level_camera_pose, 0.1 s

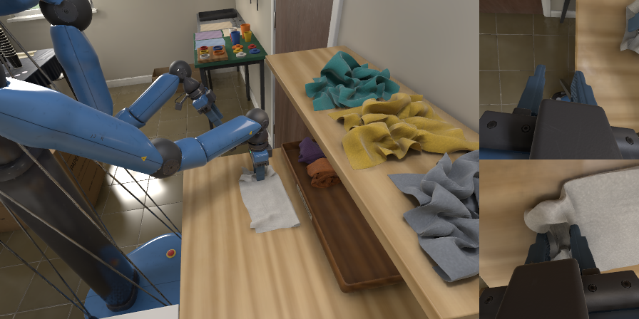R 19 654 686, 0 100 -1, 19 -1 -98, 30. L -123 528 868, 47 88 -1, -2 0 -100, 37. Base. Camera 668, -5 65 76, 100 8 0
R505663422500600499519499402030 L469632467547588499498500400037 B500500500

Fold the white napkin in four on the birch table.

R505665420500600499519499402020
